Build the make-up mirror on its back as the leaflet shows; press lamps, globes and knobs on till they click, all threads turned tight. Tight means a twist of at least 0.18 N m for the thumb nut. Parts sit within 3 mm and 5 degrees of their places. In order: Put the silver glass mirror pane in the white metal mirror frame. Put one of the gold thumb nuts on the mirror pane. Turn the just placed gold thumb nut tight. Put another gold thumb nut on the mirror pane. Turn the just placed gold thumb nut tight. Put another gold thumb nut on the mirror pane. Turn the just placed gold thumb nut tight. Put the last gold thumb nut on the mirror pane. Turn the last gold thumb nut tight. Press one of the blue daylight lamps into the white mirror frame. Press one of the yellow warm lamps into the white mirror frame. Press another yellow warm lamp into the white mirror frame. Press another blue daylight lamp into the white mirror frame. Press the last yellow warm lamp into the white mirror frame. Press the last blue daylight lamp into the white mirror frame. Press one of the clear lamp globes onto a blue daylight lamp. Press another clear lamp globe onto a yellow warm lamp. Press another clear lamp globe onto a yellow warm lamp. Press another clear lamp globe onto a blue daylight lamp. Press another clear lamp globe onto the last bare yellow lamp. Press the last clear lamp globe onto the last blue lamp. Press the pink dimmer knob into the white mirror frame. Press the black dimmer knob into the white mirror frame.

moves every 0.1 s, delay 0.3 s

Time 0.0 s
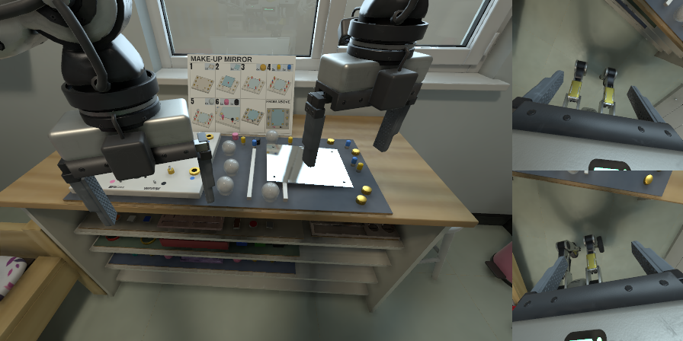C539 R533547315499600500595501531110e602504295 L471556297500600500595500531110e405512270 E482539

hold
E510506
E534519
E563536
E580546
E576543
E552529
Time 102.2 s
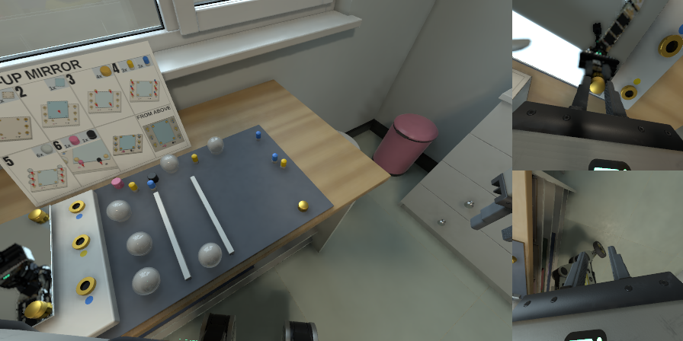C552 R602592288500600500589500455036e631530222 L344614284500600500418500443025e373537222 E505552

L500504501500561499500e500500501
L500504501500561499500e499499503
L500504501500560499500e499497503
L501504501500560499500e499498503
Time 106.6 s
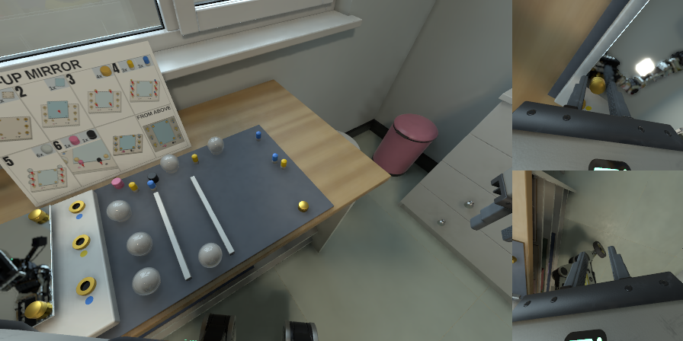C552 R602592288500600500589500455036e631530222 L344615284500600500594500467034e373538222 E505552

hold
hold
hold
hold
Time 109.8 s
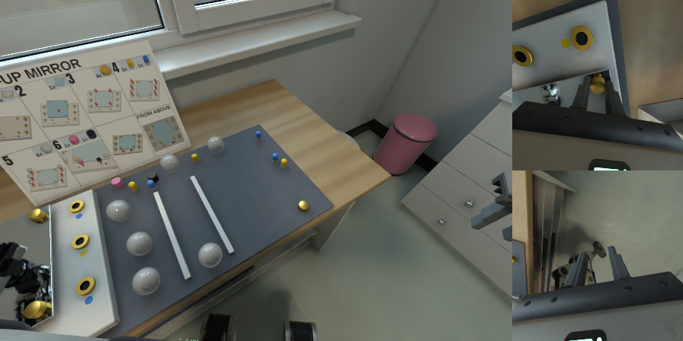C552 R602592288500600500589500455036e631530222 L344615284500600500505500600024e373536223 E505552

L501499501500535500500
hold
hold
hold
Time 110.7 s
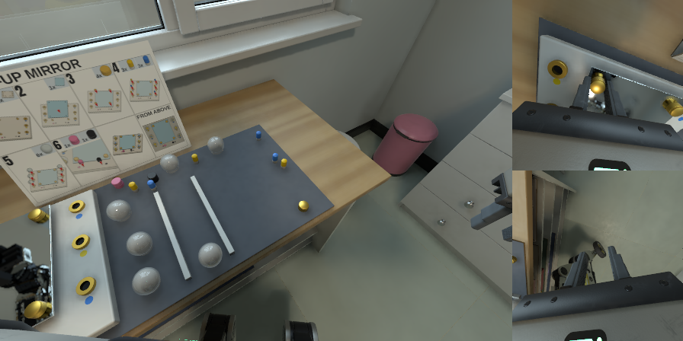C552 R602592288500600500589500455036e631530222 L344614284500600500579500562034e373535223 E505552

L499500500500463500500e500501500
L500500500500447500500
L500500500500442500500e501502498
L500500500500441500500
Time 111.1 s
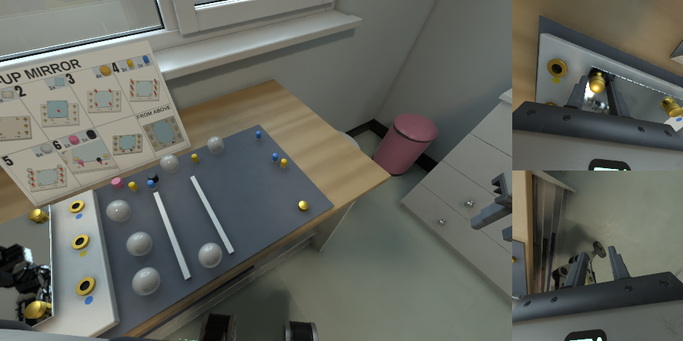C552 R602592288500600500589500455036e631530222 L344614284500600500574500568034e373535223 E505552

L500500500500441500500e500501500
L500500500500442500500
L500500500500441500500e501502498
L500500500500441500500
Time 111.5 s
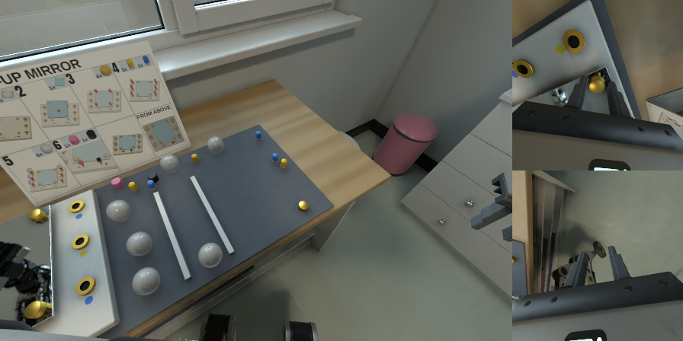C552 R602592288500600500589500455036e631530222 L344614284500600500489500599034e373536223 E505552

L500500500500441500500e500501500
L500500500500441500500
L500500500500441500500e500501500
L500500500500442500500
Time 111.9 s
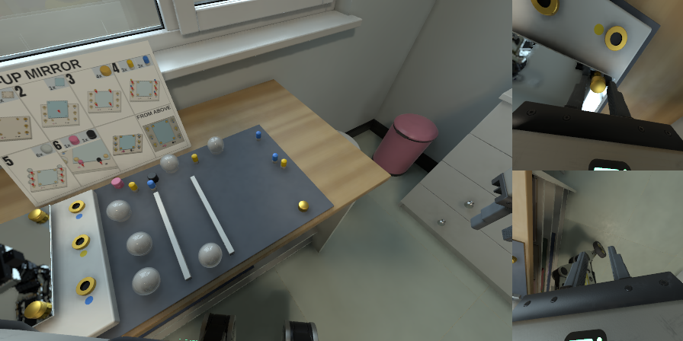C552 R602592288500600500589500455036e631530222 L344615284500600500424500564034e373536223 E505552

L500500500500442500500e500502500
L500500500500441500500
L500500500500441500500e500502500
L500500500499441500500
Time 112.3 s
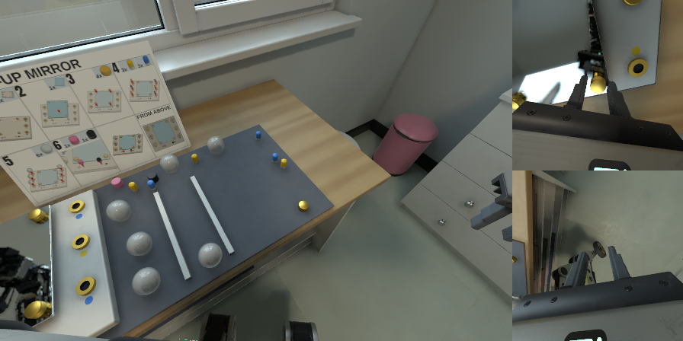C552 R602592288500600500589500455036e631530222 L344615284500600500401500483034e373536223 E505552

L500500500499441500500e500502501
L500500500500441500500
L500500500500441501500e500502500
L500500500500442500500
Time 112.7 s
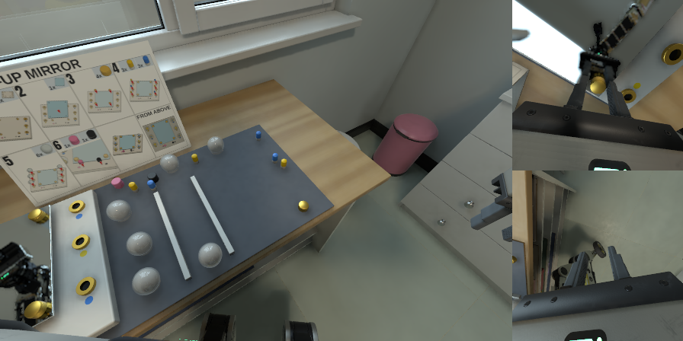C552 R602592288500600500589500455036e631530222 L344614284500600500450500413034e373536223 E505552

L500500500500442500500e500502500
L500500500499441500500
L500500500500441500500e500502500
L500500500500441500500
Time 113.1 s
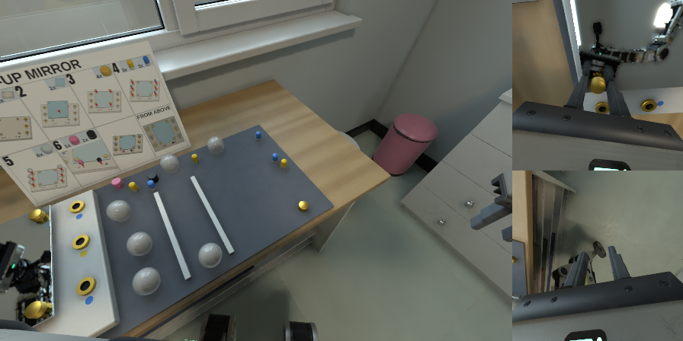C552 R602592288500600500589500455036e631530222 L344615285500600500534500406034e373537222 E505552

L500500500500441500500e501502498
L500500500500454500500
L500500500500477500500
L500500500500494500466
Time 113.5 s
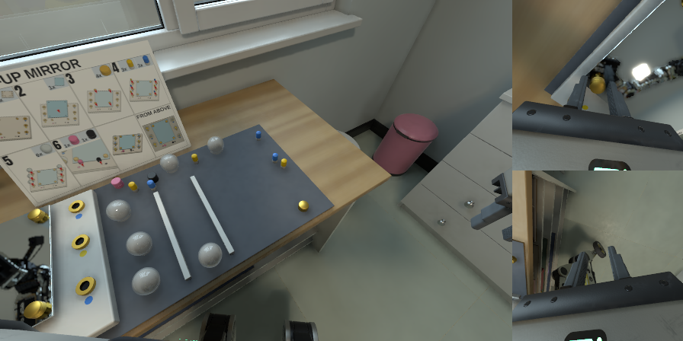C552 R602592288500600500589500455036e631530222 L344614284500600500597500477034e373537222 E505552

hold
hold
hold
L501500500500514500500
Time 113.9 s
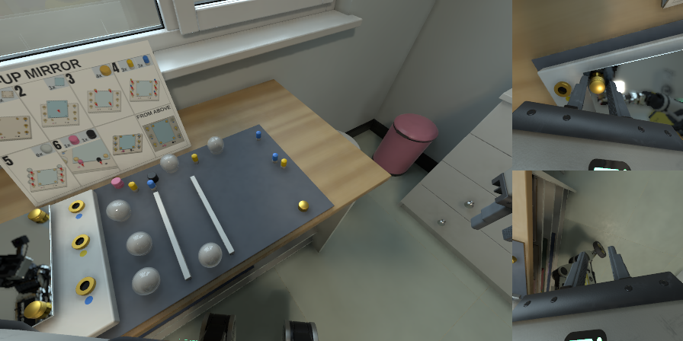C552 R602592288500600500589500455036e631530222 L344614284500600500600500508025e373537222 E505552

L501500500500537500500e500501500
L501500500500553500500
L500500500500558500500e500499500
L500500500500559500500
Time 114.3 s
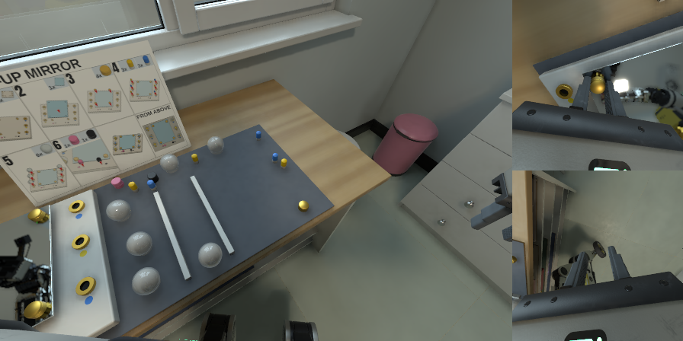C552 R602592288500600500589500455036e631530222 L344614284500600500600500493024e373537222 E505552

L500500500500559500500e500500500
L500500500500559500500
L500500500500559500500e500499500
L500500500500559500500
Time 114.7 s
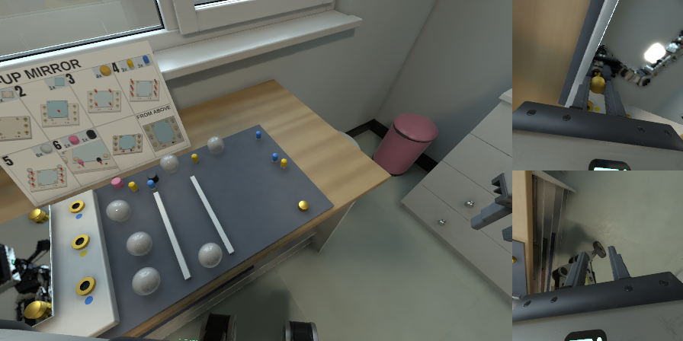C552 R602592288500600500589500455036e631530222 L344614284500600500560500420024e373537222 E505552

L500500500500559500500e500501500
L500500501500559500500
L500500501500559500500e500501501
L500500501500559500500
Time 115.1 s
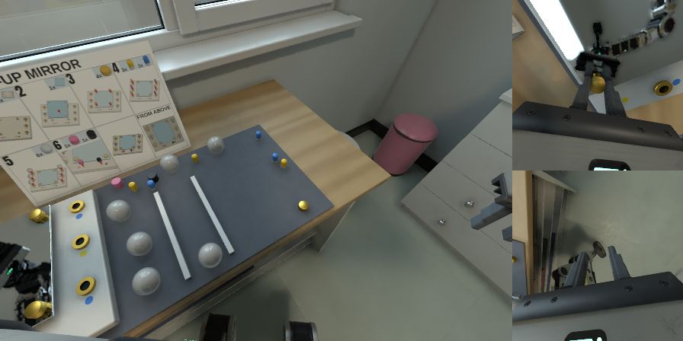C552 R602592288500600500589500455036e631530222 L344614284500600500466500406024e373537222 E505552

L500500501500559500500e500499500
L500500501500559500500
L500500501500559500500e500500500
L500499501500559500500
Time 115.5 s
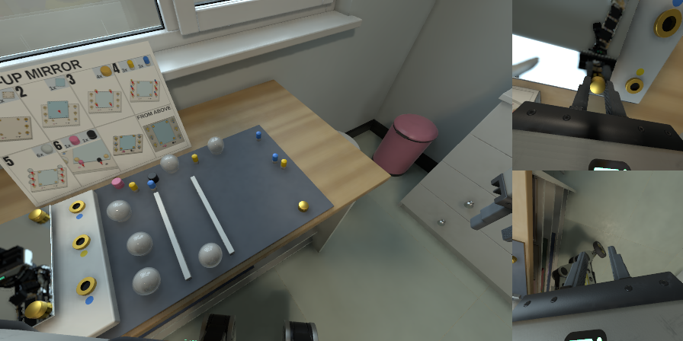C552 R602592288500600500589500455036e631530222 L344615284500600500406500466024e373536223 E505552

L501499501500559500500e500500500
L501499501500559500500
L501499501500559499500e500500501
L501499501500559499500
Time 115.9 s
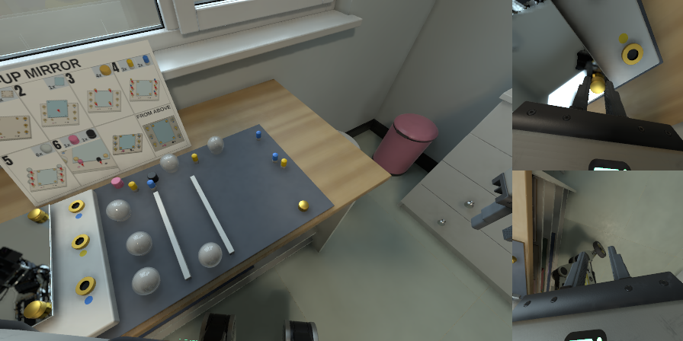C552 R602591288500600500589500455036e631530222 L344614284500600500413500550024e373536223 E505552

L501499501500559499500e500502501
L501499501500559500500
L501499501500559500500
L501499500500559499500e500499500
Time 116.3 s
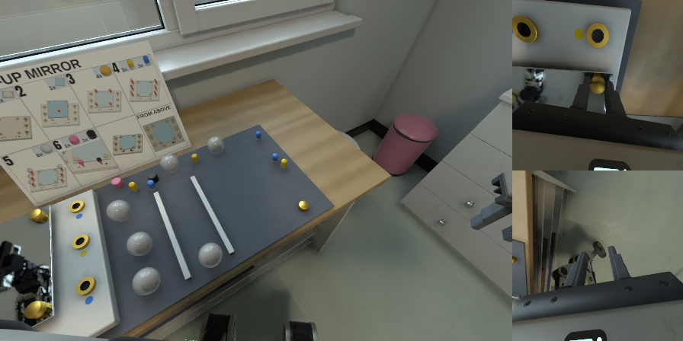C552 R602592288500600500589500455036e631530222 L344615284500600500483500599024e373536223 E505552

L501499500500559499500
L501499500500546500500
L501499500500522500500
L501499500500506500500
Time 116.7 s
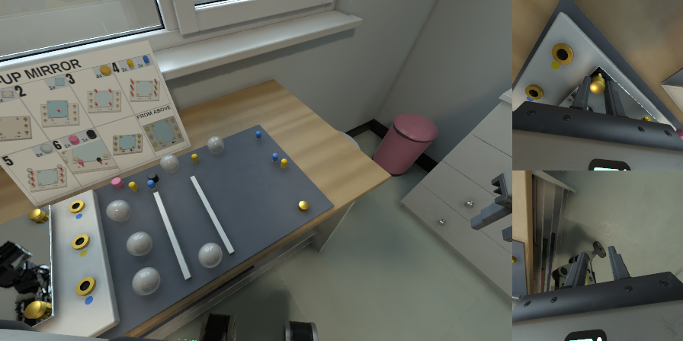C552 R602592288500600500589500455036e631530222 L344615284500600500556500583024e373535223 E505552

hold
hold
L501499500500499500510
hold
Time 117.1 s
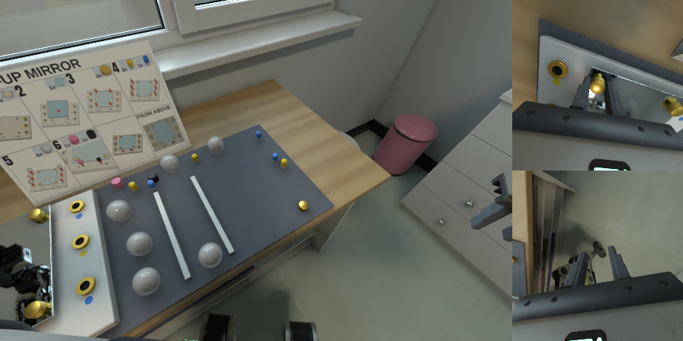C552 R602592288500600500589500455036e631530222 L344615284500600500579500561024e373535223 E505552

hold
hold
L499500500500487500500e501504498
L500500500500464500500
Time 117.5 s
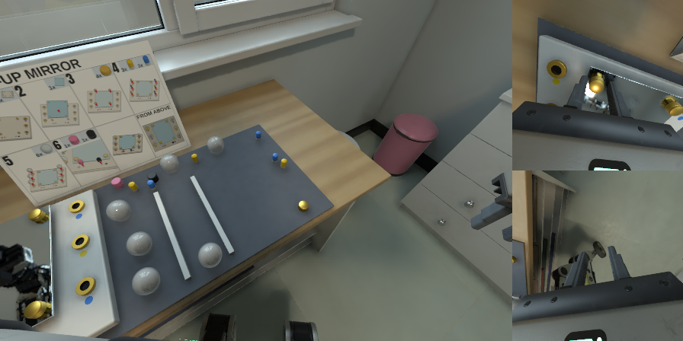C552 R602592288500600500589500455036e631530222 L344614285500600500579500562034e373535223 E505552

L500500500500447500500
L500501500500442500500e500500500
L500500500500442500500
L500500499500442500500e501504498
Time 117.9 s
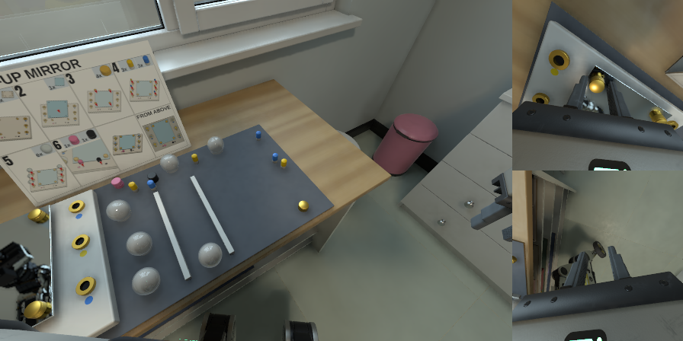C552 R602592288500600500589500455036e631530222 L344614284500600500553500585034e373536223 E505552

L500500500500441500500
L500500500500441500500
L500500500500442500500e500501500
L500500501500442500500
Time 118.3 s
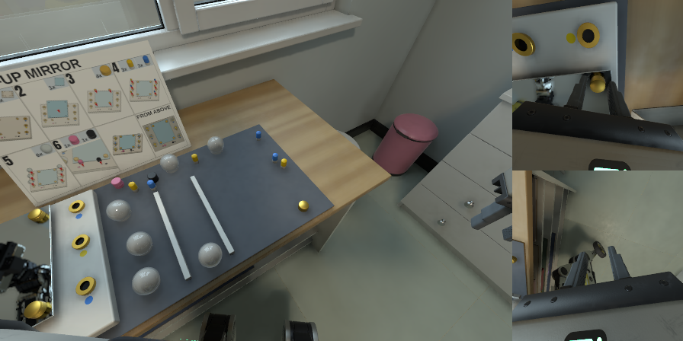C552 R602592288500600500589500455036e631530222 L344615284500600500459500591034e373536223 E505552

L500500500500441500500e500502500
L500500500500441500500
L500500500500441500500e500502500
L500500500500442500500
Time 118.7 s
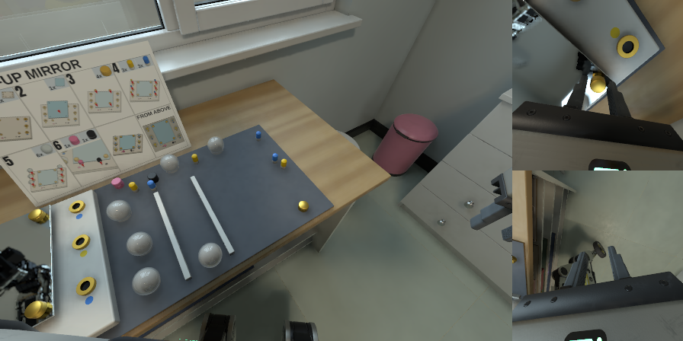C552 R602592288500600500589500455036e631530222 L344614285500600500404500528034e373536223 E505552

L500500500500442500500e500502500
L500500499500441500500
L500500500499441500500e500501501
L500500500499442500500
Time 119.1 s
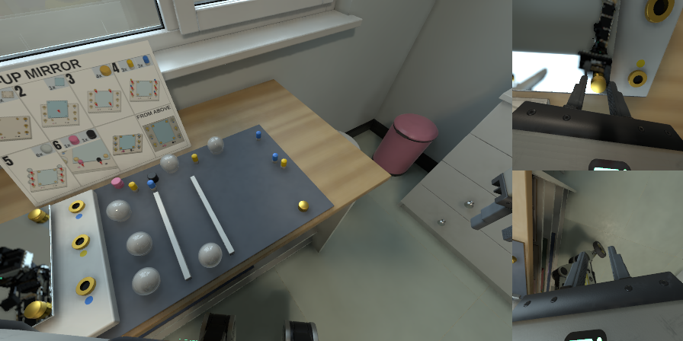C552 R602592288500600500589500455036e631530222 L344614284500600500411500454034e373536223 E505552

L500500500500442501500e500503500
L500500500500441501500
L500500500500441500500
L500500500500442500500e500501500
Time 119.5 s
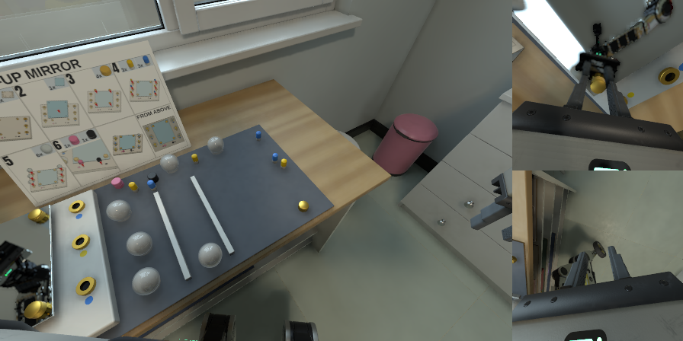C552 R602592288500600500589500455036e631530222 L344614284500600500478500402034e373537223 E505552

L500500500500442500500
L500500500500441500500e500502500
L500500500500454500500
L500500500500478500500
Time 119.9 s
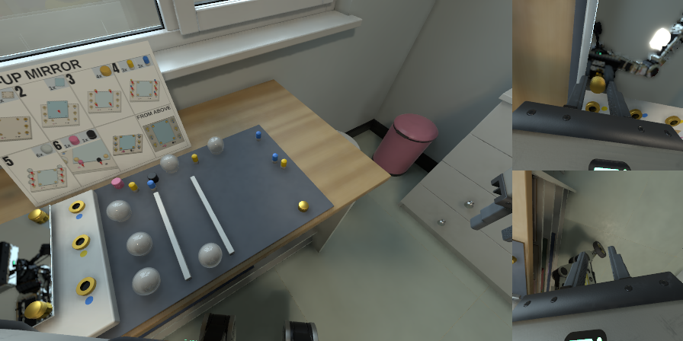C552 R602592288500600500589500455036e631530222 L344615284500600500561500420034e373537222 E505552

L500500500500494500466
hold
hold
hold
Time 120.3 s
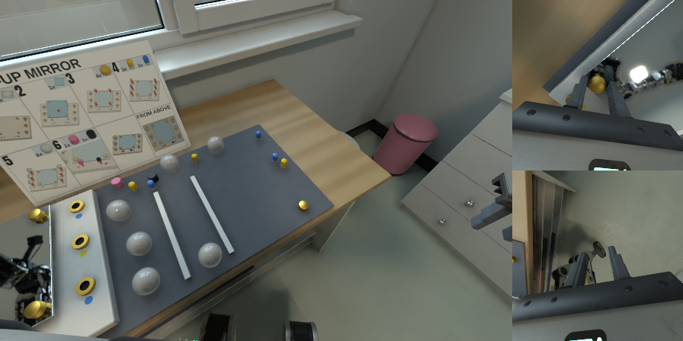C552 R602592288500600500589500455036e631530222 L344614284500600500592500462032e373537222 E505552

L500500500500513500500
L500500500500536500500e500501500
L500500500500551499500
L500500500500556499500e500501501
L500500500500557500500
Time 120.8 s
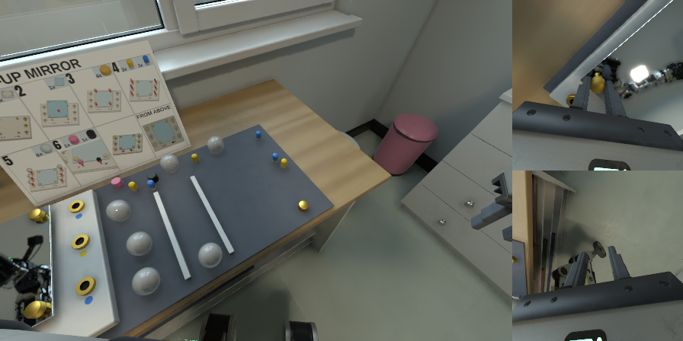C552 R602592288500600500589500455036e631530222 L344614284500600500590500456025e373537222 E505552

L500500500500557500500
L500500500500557500500e500500500
L500500500500557500500
L500500501500557500500e500502501
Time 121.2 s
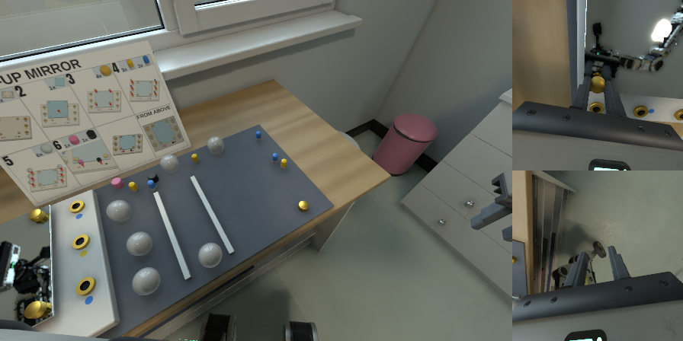C552 R602592288500600500589500455036e631530222 L344615284500600500531500405025e373537222 E505552

L500500501500557500500
L500500501500557500500
L500500501501557500500e500499499
L500500501501557500500
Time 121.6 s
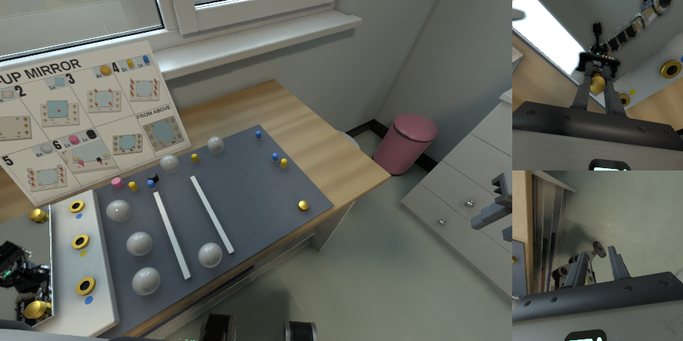C552 R602592288500600500589500455036e631530222 L344615284500600500440500420025e373537223 E505552

L500499501500557500500e501501498
L500499501500557500500
L501499501500557499500
L501499501500557499500e500499500
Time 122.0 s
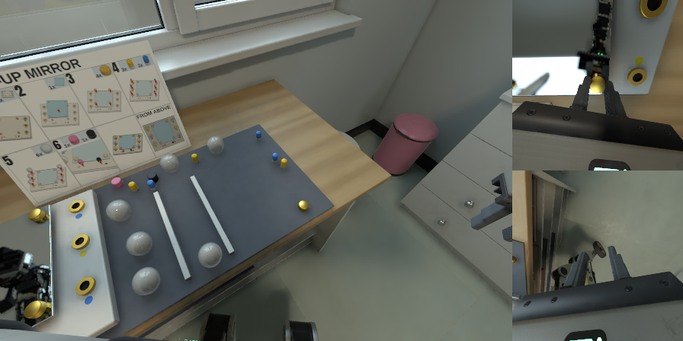C552 R602592288500600500589500455036e631530222 L344614284500600500402500481025e373536223 E505552

L501499501500557499500
L501499501500553499500e500502501
L500499500500544500500
L499500500500533500500
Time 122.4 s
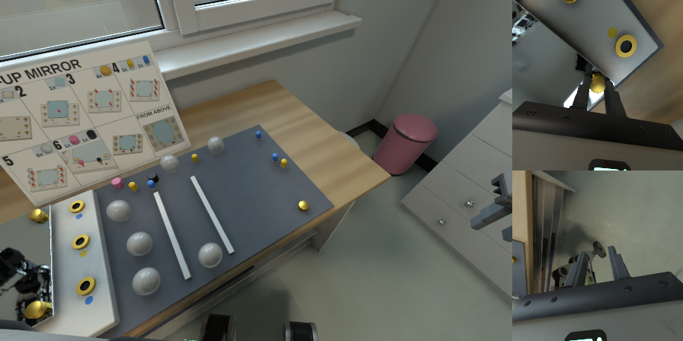C552 R602591288500600500589500455036e631530222 L344614284500600500427500568025e373536223 E505552

L499500500500524500500
L499500500500515500500
hold
hold
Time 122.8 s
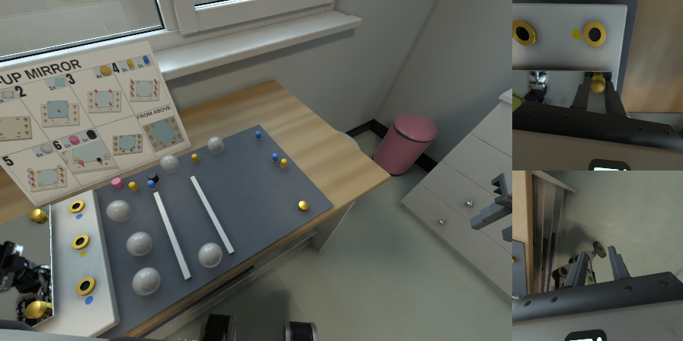C552 R602592288500600500589500455036e631530222 L344615285500600500472500596025e373536223 E505552

hold
L500500500500502500512
hold
hold
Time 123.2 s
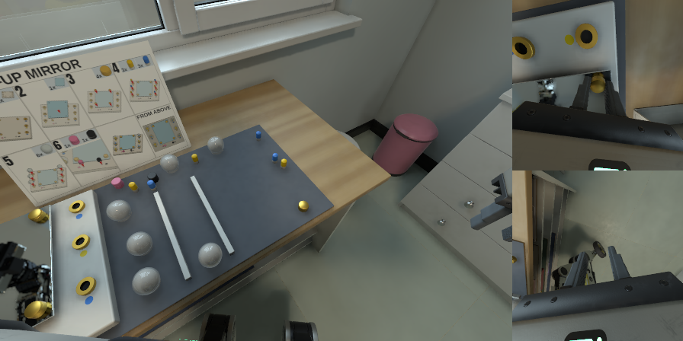C552 R602592288500600500589500455036e631530222 L344614284500600500484500599024e373535223 E505552

hold
L501494500
L503482501500499500500
L514476503500498500500e503502488
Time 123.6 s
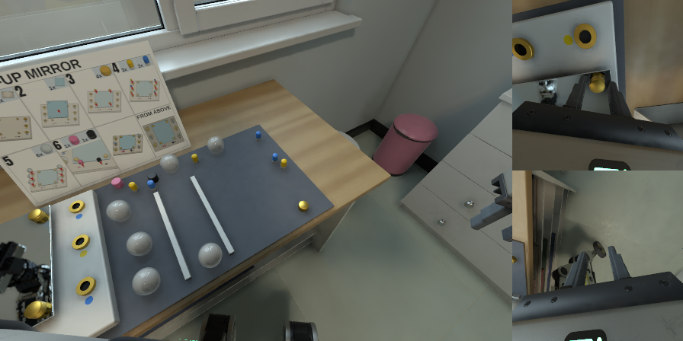C552 R602592288500600500589500455036e631530222 L344614284500600500486500599036e373535223 E505552

L532479507500497500500e503503488
L546485510500496500500e502501492
L552491512500496500500e500498499
L554496512500496500510e499498503
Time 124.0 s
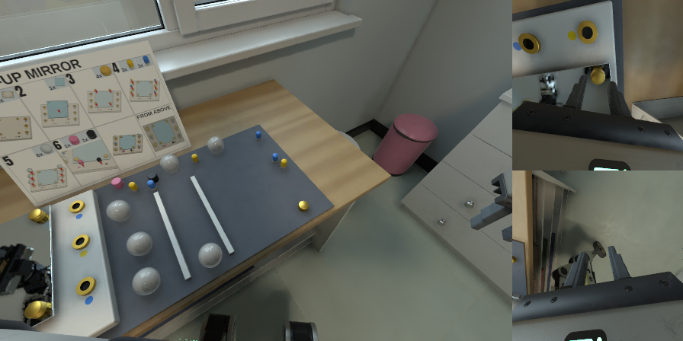C552 R602592288500600500589500455036e631530222 L348607286500600500484500599036e374536219 E505552

L555498512500496500500e498499509
L556499512500496499500e497498513
L556500512500496499500e496497519
L555501511500496499500e496496524
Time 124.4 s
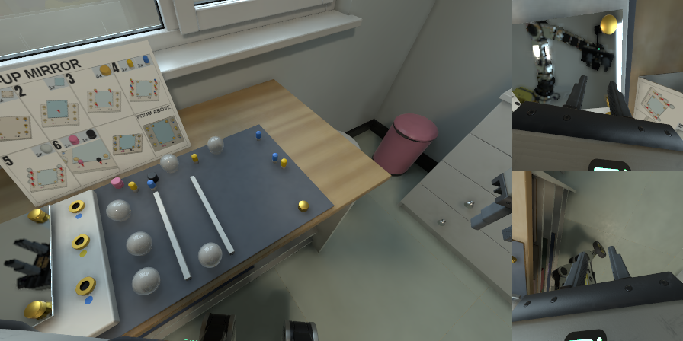C552 R602592288500600500589500455036e631530222 L371603291499600500478500598046e373535220 E505552

L555501511500496499500e496495529
L555500511500495500500
L555500511500495500500
L555500511500496499500
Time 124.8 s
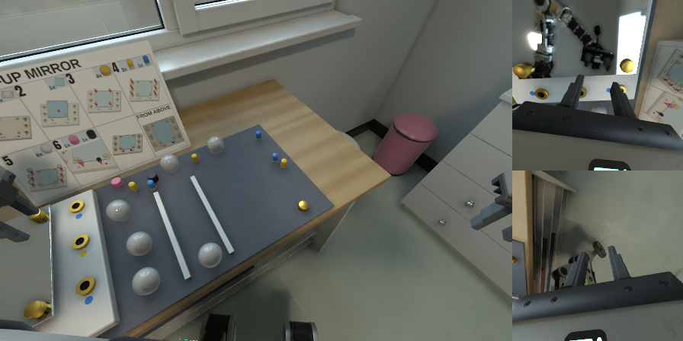C552 R602592288500600500589500455036e631530222 L392603295500600500473500596046e372534227 E505552

L555500510500496499500
L556500510500495499500
L556500510500495500500e520488560
L555500510500496500500
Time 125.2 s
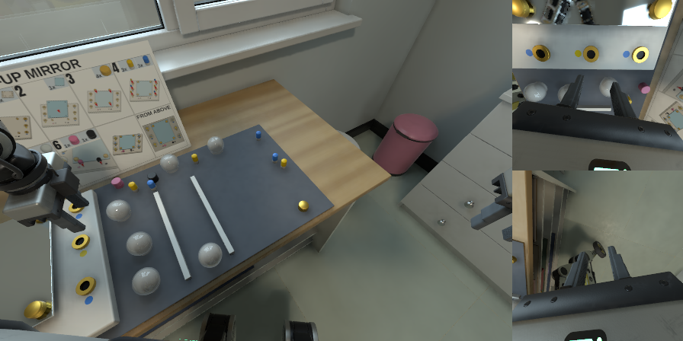C552 R602592288500600500589500455036e631530222 L415603300499600500467500594046e372530246 E505552

L555499510500496500500
L556500509500495499500
L555500509500495499500
L555500509500496499500e544499544
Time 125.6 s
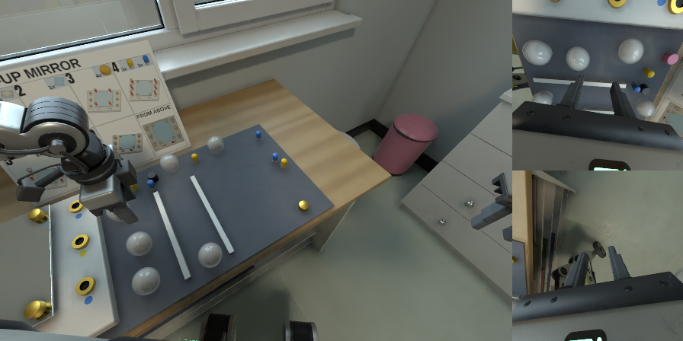C552 R602591288500600500589500455036e631530222 L439603304499600500461500592046e380526271 E505552

L556500509500496499500e548498540
L556499509501496500500
L555500508500496500500
L555500508500496499500
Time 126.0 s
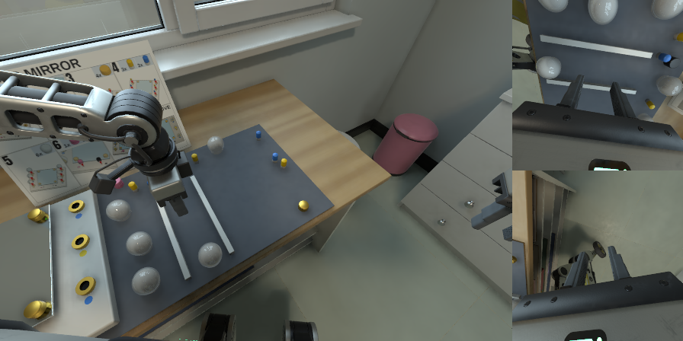C552 R602591288500600500589500455036e631530222 L463603308500600499455500589046e397525293 E505552

L555500508500496499500
L556500508501496500500
L556500508501496500500
L555501508500496499500e554504506
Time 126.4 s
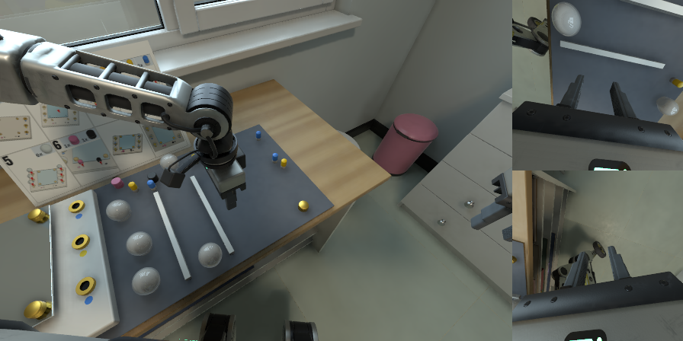C552 R602592288500600500589500455036e631530222 L490603313500600499449500586046e425527308 E505552

L555503508500496499500
L550507507501496499500
L541510505501496500500
L527509504
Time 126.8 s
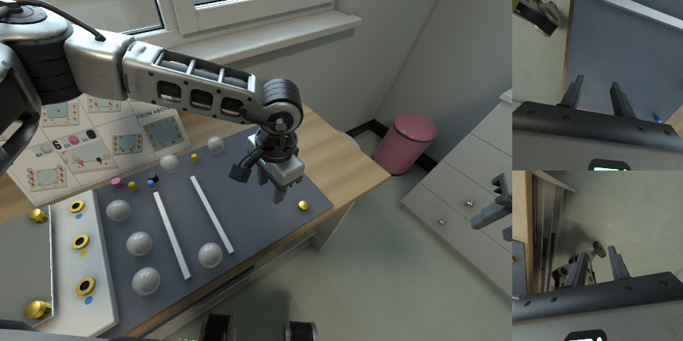C552 R602592288500600500589500455036e631530222 L512604316500600499444500583046e443529311 E505552

L512505502
hold
L499500502500500499500
hold
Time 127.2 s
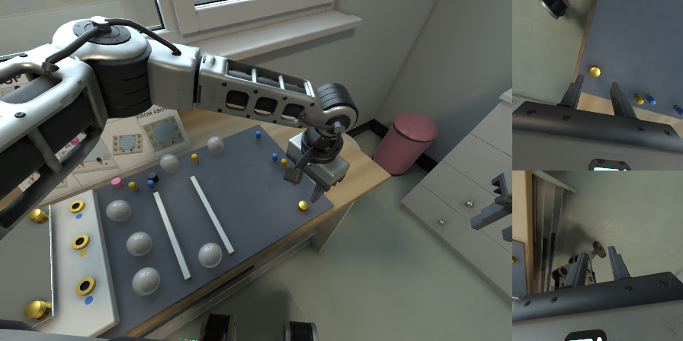C552 R602592288500600500589500455036e631530222 L529607318499600500440500580046e461533310 E505552

hold
hold
L500512498
L501525497
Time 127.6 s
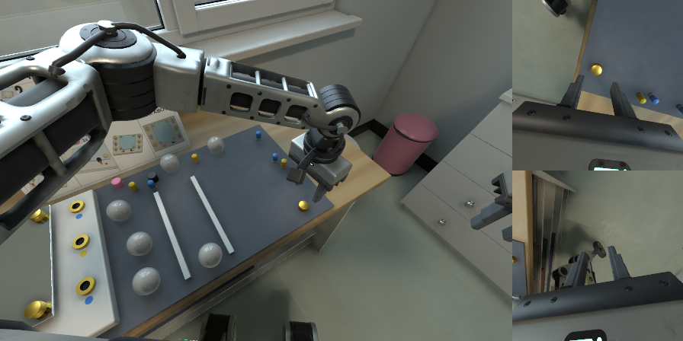C552 R602592288500600500589500455036e631530222 L530607318500600500440500580046e461533310 E505552

L501531497
L500529499
L499522500
L500514500
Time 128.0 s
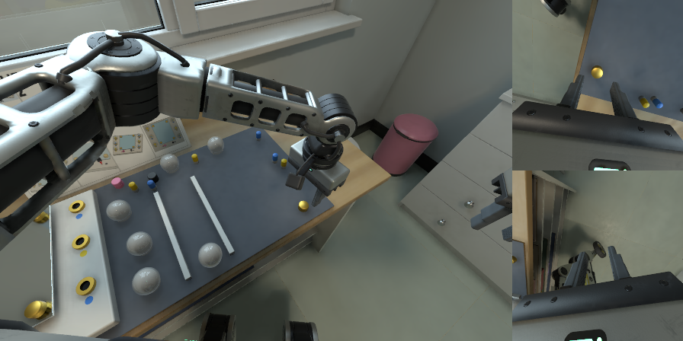C552 R602592288500600500589500455036e631530222 L530613317500600500440500580046e462536309 E505552

L500509500
L500508500
L500505500
hold
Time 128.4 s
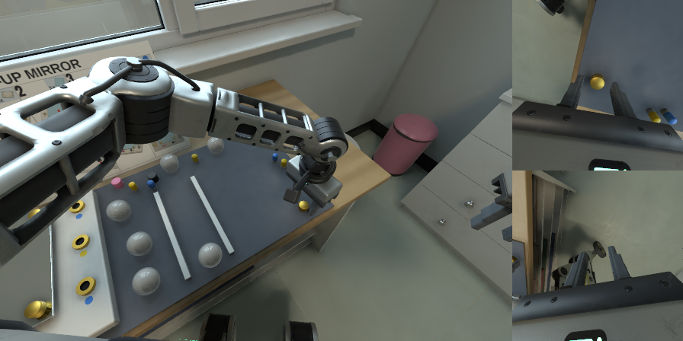C552 R602592288500600500589500455036e631530222 L530622317500600500440500580046e464542308 E505552

L500500500
hold
L500500500500500500460
L500500500500500500460
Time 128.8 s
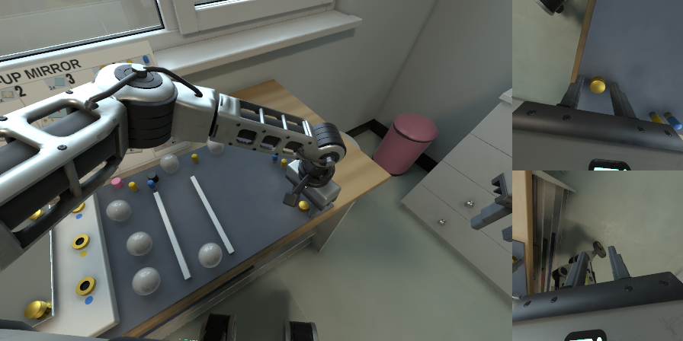C552 R602592288500600500589500455036e631530222 L530625317500600500440500580046e464543308 E505552

L500500500500500500475
hold
hold
hold
